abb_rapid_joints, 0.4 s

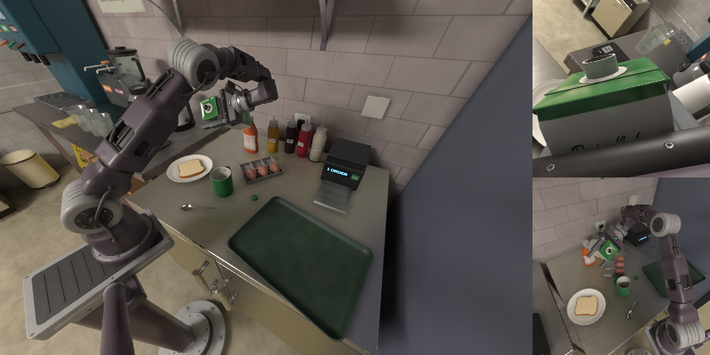R joints 9 48 20 65 46 98 10, 485 181 1128, -45 81 -38, 37 56 74, 63. Camera 172 -404 1394, 55 50 -67, 67 -74 0
MoveAbsJ [9.5,47.9,20.0,65.4,46.2,98.4,9.6], vmax, fine, tool0;
g_MoveTo 63.5;

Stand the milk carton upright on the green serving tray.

MoveAbsJ [12.0,52.0,18.5,73.8,37.9,90.5,-12.7], vmax, fine, tool0;
g_MoveTo 53.5;
